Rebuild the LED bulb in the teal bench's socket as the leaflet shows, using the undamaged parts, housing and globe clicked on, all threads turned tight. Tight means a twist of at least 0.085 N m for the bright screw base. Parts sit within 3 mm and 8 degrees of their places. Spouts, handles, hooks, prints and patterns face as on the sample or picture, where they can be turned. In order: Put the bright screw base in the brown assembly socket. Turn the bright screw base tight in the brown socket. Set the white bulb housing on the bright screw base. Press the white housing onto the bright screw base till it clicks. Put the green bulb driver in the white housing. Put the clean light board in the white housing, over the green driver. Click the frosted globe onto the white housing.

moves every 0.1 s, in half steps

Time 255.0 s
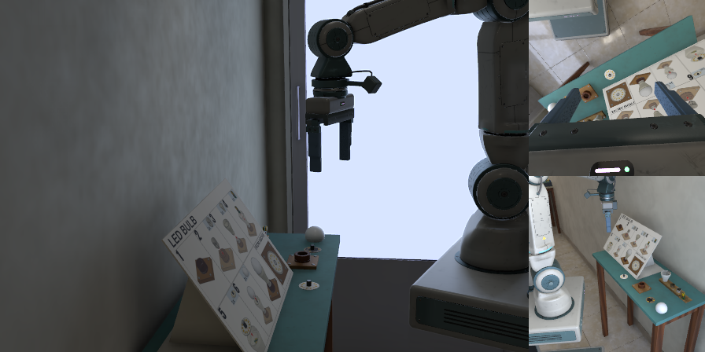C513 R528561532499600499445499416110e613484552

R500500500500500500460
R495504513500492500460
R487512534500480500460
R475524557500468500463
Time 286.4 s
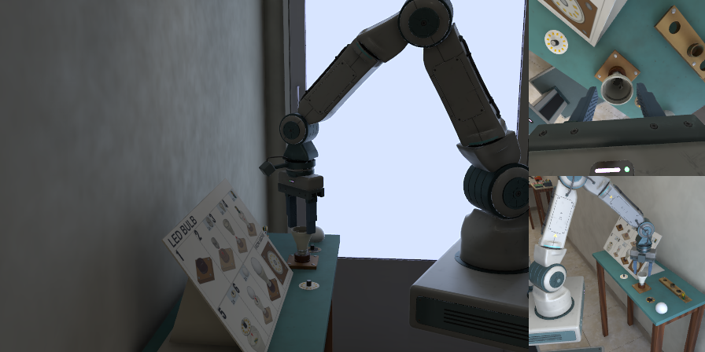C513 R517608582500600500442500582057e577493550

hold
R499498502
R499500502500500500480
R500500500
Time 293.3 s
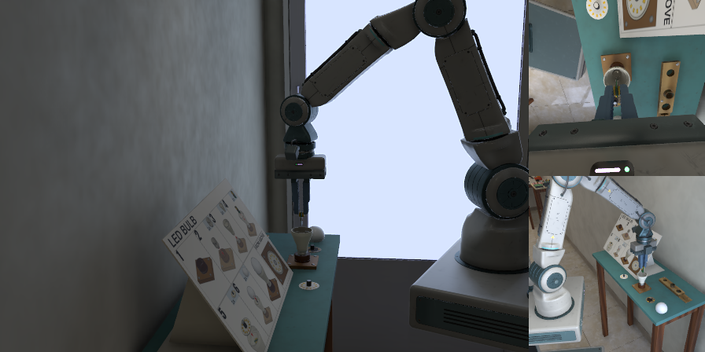C513 R517599582500600500402500518009e585490555

R500520500
R500540500
R500546500
R500538500
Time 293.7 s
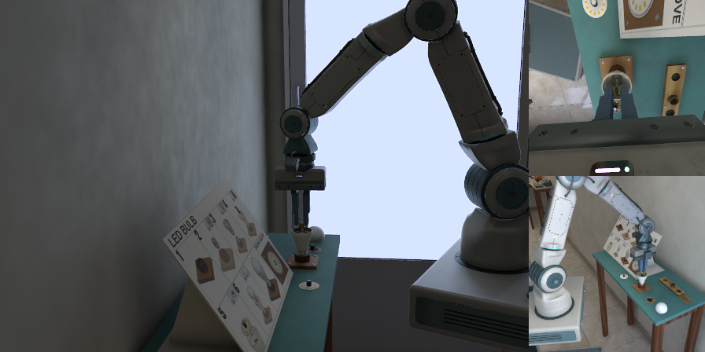C513 R517606582500600500402500518009e581492555

R500530500
R500524500
R500514500
hold
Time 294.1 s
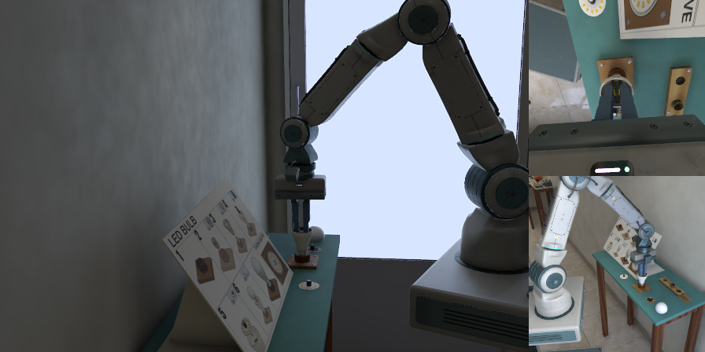C513 R517611582500600500402500517009e578493556

hold
R500500500
R500500500500500500508
hold
hold
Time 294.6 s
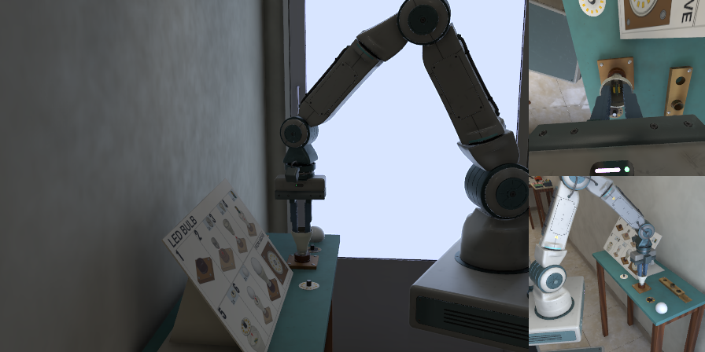C513 R517611582500600500402500517017e578493556

hold
R500498500
R501484498
R501470494
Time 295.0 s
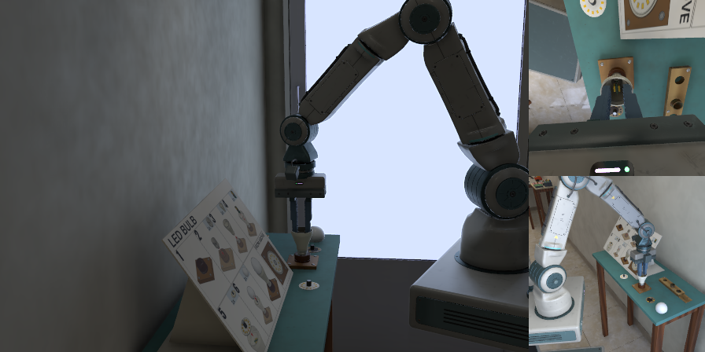C513 R517608581500600500402500518017e578493556

R501472473
R503486447500500500506
R503502422
R505518410
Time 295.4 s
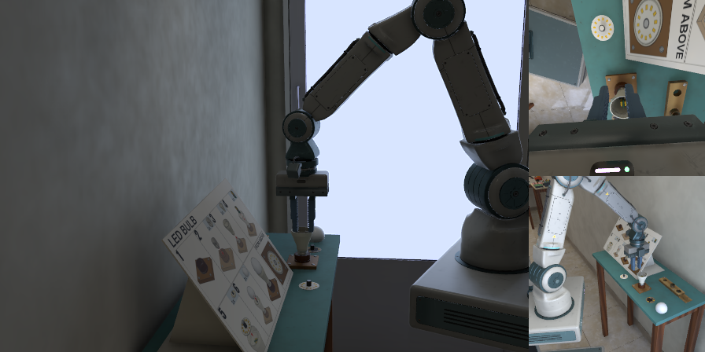C513 R517606569500600500402500518023e583491552

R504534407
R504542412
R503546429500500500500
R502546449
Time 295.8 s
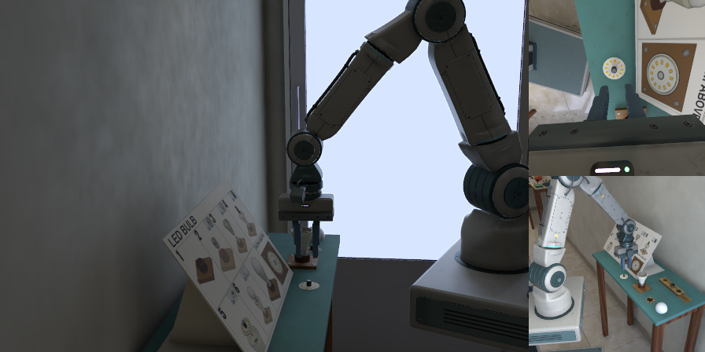C513 R518616552500600500402500518023e580493546

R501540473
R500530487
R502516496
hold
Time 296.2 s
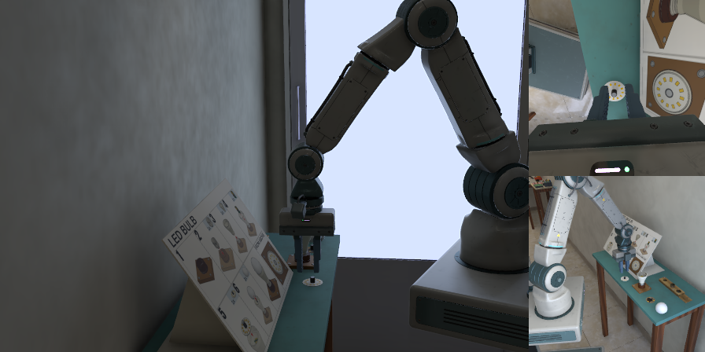C513 R518621549500600500402500518023e575495544

hold
hold
hold
R508504515
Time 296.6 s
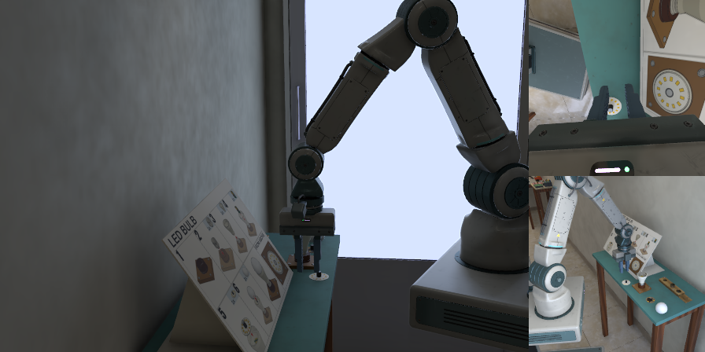C513 R518621549500600500402500518023e575495544

R515508531
R517518532
R513526523
R507528513
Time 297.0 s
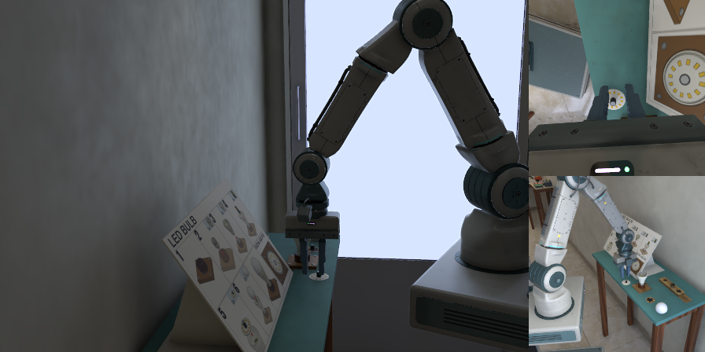C513 R521625555500600500402500518023e574495546

R502524505
R500514500
hold
hold
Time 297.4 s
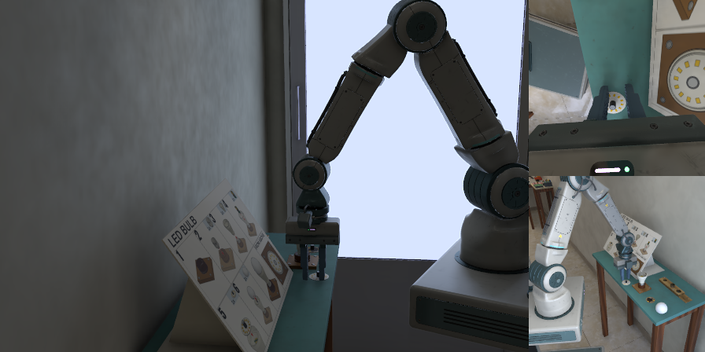C513 R521628555500600500402500518023e571497547

R500498500502500501484
R500500500
hold
hold
hold
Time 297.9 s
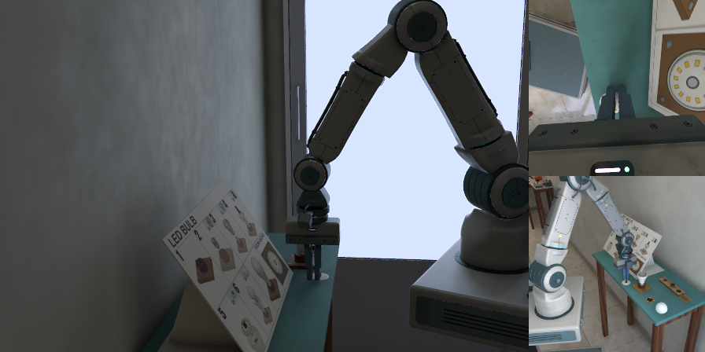C513 R521628555500600500402499518005e572497546

hold
R500500500500500500526
hold
hold
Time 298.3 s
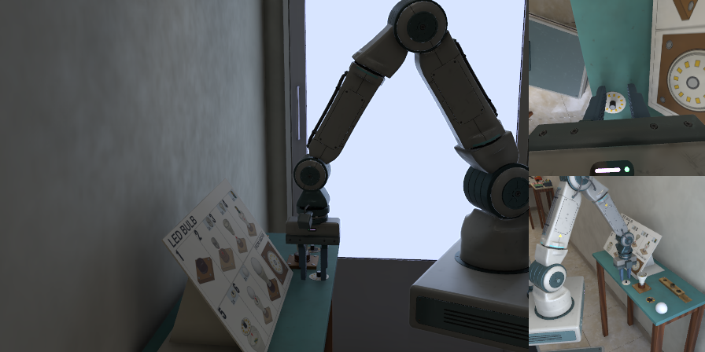C513 R521628555500600500402499518031e572497546

hold
R502490501
R502474501
R500466500
R500470500
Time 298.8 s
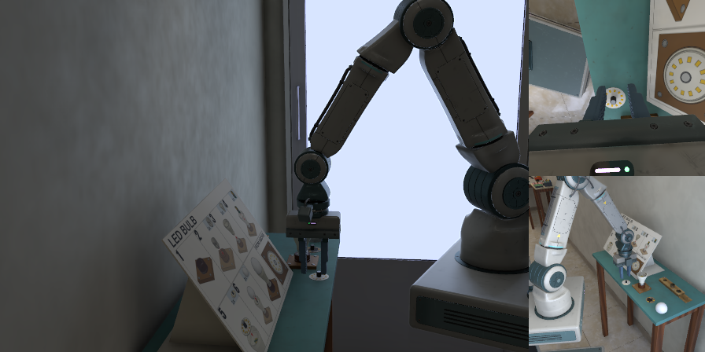C513 R521623555499600500402499518031e575495546

R500480500
R500490500498500499500
hold
hold
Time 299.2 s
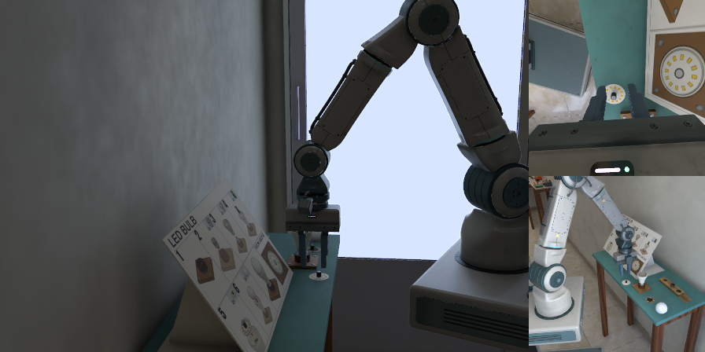C513 R521621555500600500402500517031e577494547

hold
R508504515500500500492
R515510528
R515518528
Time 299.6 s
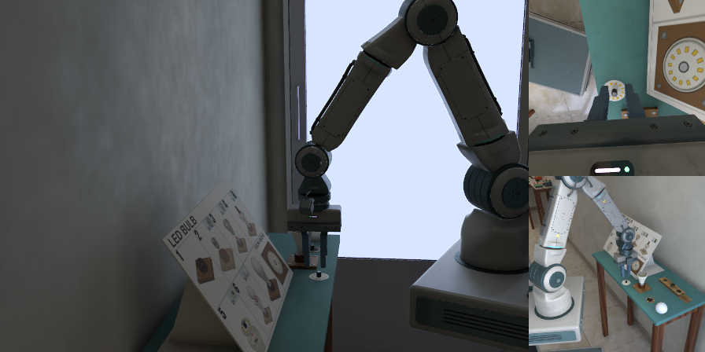C513 R523622558500600500402500518023e577494548

R510526519
R505528512
R502524505
R502514501
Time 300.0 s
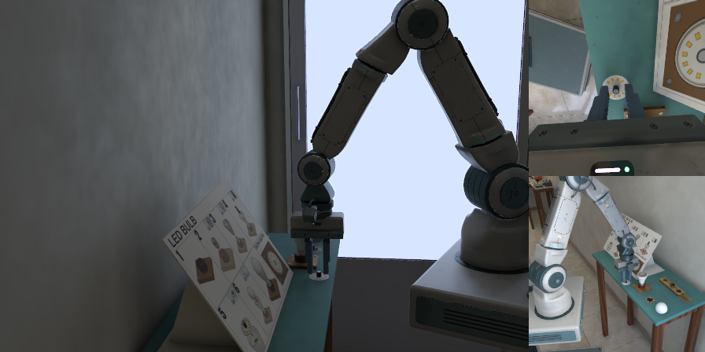C513 R524627561500600500402500518023e573496549

hold
hold
R500498500500500500485
hold
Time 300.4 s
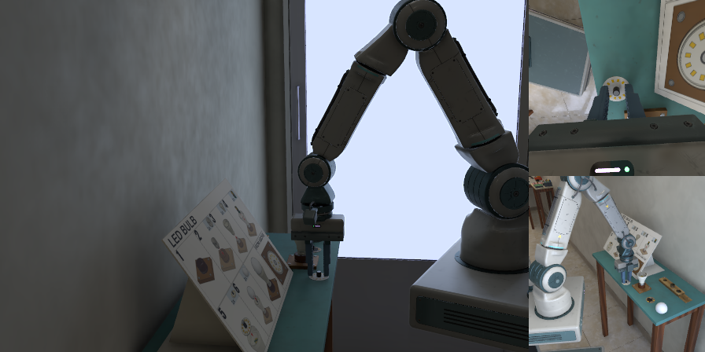C513 R524628561500600500402500518021e573496549

hold
R500500500500500500497
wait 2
R500476500500496500500
R498450504500492500500
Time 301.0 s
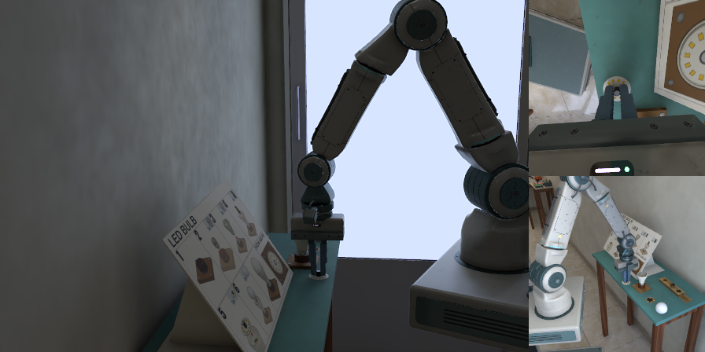C513 R524626561500600500401500517009e574495549

R494424515500486500500
R489410530500482500500
R483412550500480500500
R477426565500480500500
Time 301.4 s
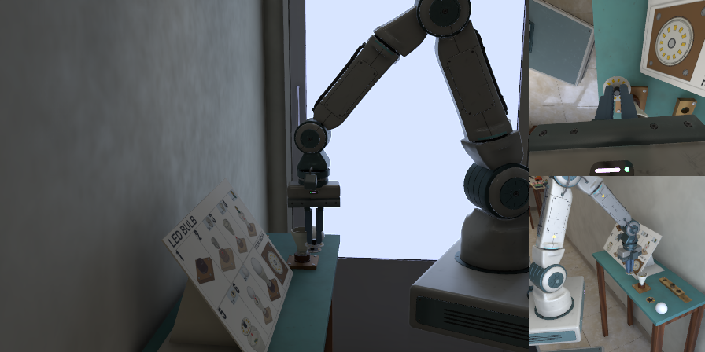C513 R522608567500600500400500504009e586490553

R473454572500484500500
R475478568500486500500
R481502549500490500500
R488516527500492500500
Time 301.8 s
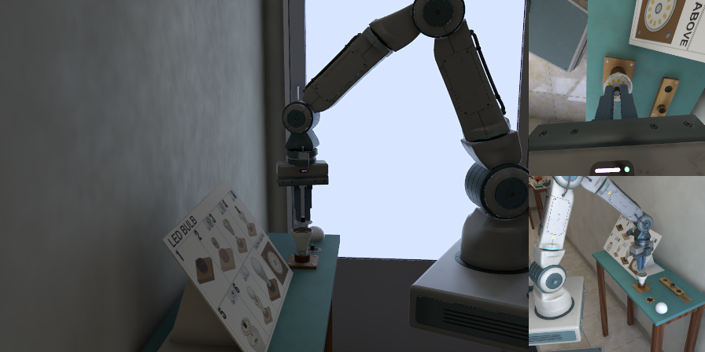C513 R517603581500600500400500494009e584490557

R494514511
hold
hold
R503512499
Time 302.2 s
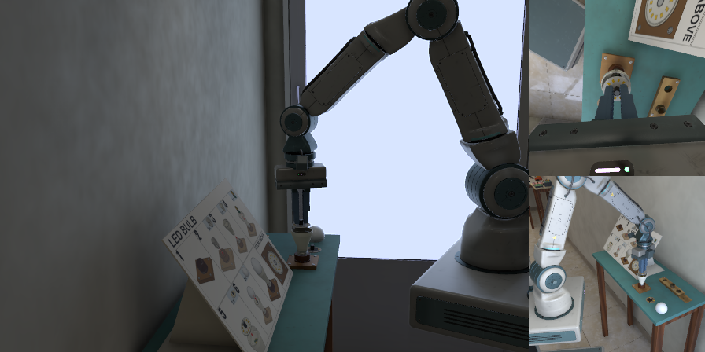C513 R516604582500600500400500492009e582491557

R503524499
R503526499
R503520499
R502512501
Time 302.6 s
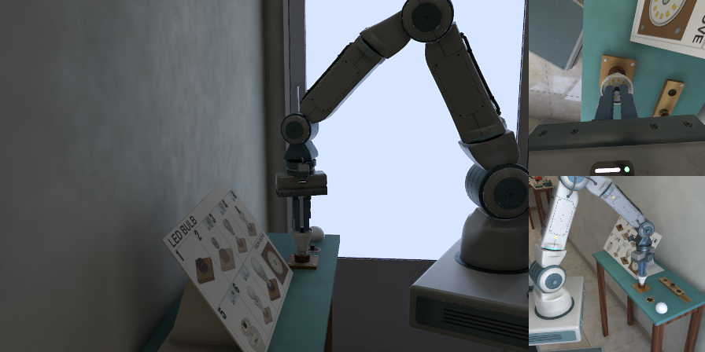C513 R517609582500600500400500492009e579492557

R500506500
hold
hold
R500500500
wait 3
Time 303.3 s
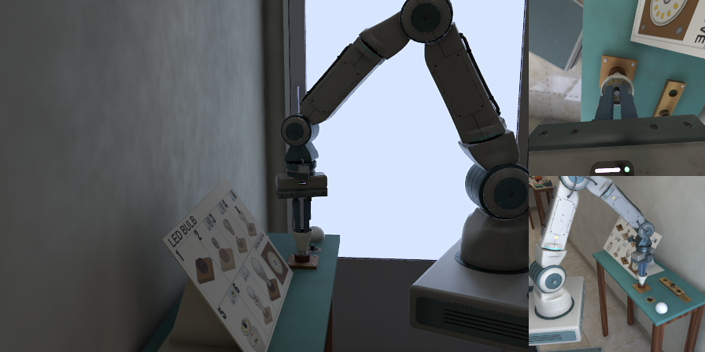C513 R517609582500600500400500492009e579492557

R500500500500500500509
hold
hold
hold
R500494500
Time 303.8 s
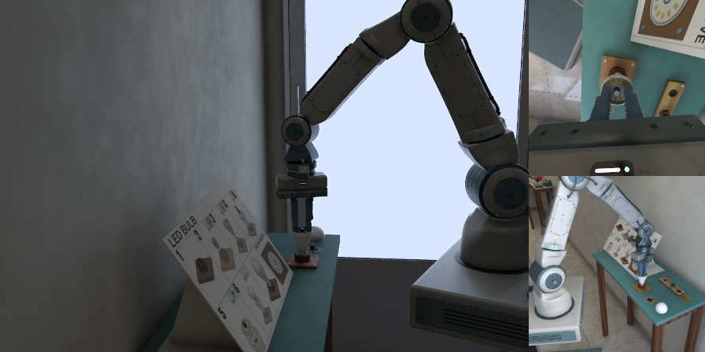C513 R517609582500600500400500492018e579492557

R499482502
R503472511
R508474531
R514482555500500500540
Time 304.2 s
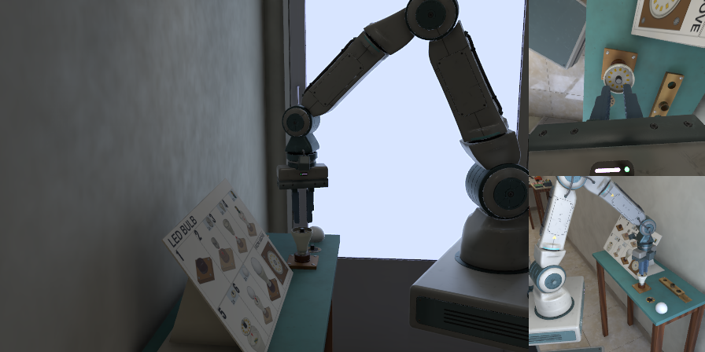C513 R518604586500600500400500492018e582491558

R517494579500500500540
R522504591500500500540
R524512596
R523518594
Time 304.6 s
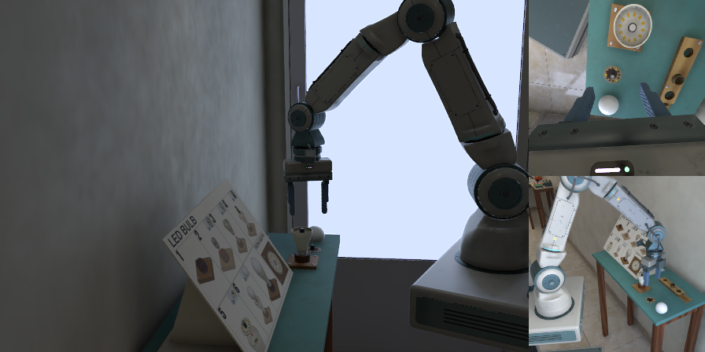C513 R523606606500600500400500492066e581492564

R522526591
R521532581
R517536566
R512534547
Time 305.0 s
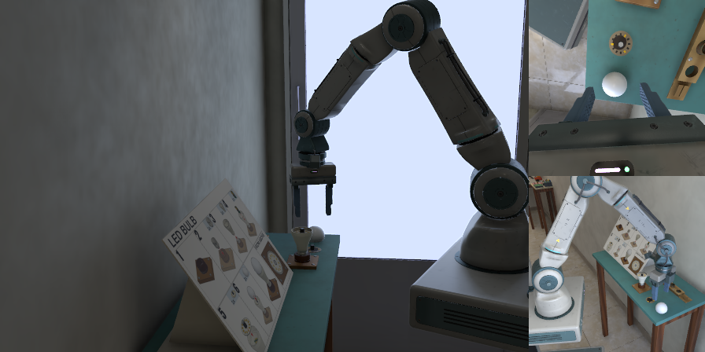C513 R527613622500600500400500492066e575496573

R507530526
R502522513
R501512503
hold
